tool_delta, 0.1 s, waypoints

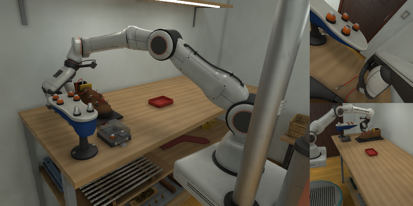R -384 398 843, 3 100 5, -67 5 -74, 0, tips 25 58 156, 27 75 157, 9 64 89, -14 61 80, -31 59 72. Base. Camera 445, 2 37 93, 100 -4 0

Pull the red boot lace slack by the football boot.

R501513466498501518501t500506497i501494497m500500500r499500500l501500501 B500500500
